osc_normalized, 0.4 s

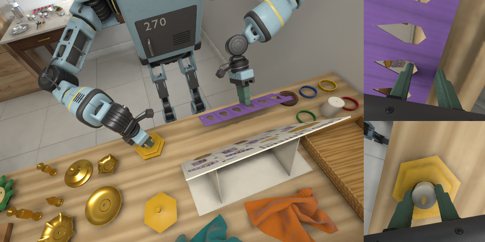R 489 -227 49, -11 18 -98, 86 51 0, 34. L 483 187 100, 57 -1 -82, -82 1 -57, 35. Base. Camera 885 -110 659, -58 6 -81, 28 95 -13

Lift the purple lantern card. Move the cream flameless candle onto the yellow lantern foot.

[-0.002, 0.146, -0.004, 0.000, 0.000, 0.000, 0.48, 0.000, 0.000, 0.000, 0.000, 0.000, 0.000, 0.46, 0.000, 0.000, 0.000]
